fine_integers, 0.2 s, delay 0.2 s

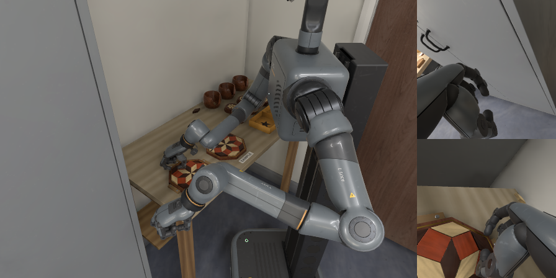R 499 -67 18, 0 2 -100, 100 -8 0, 13, tips 17 26 108, 26 66 109, 6 44 70, -13 41 62. L 446 364 172, 0 1 -100, -98 -18 -1, 13, tips 17 -26 108, 26 -67 109, 6 -44 74, -13 -40 67. Base. Camera 331 872 868, 2 -80 -59, -100 -1 -1
49894,-6650,1813,-22949,-21275,-200,1286,1698,2557,10763,2571,6614,10904,560,4373,6968,-1330,4126,6178,44590,36360,17168,-24037,20059,54,1290,1729,-2602,10772,2579,-6702,10921,560,-4383,7449,-1308,-3997,6661,0,0,0

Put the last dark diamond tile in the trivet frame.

49876,-6796,2870,-22995,-21225,-201,1324,1689,2574,10761,2567,6727,10903,560,4379,7342,-1322,4021,6576,44589,36334,17168,-24037,20059,56,1295,1724,-2611,10771,2532,-6713,10916,560,-4384,7460,-1314,-3996,6672,1,-2,-3
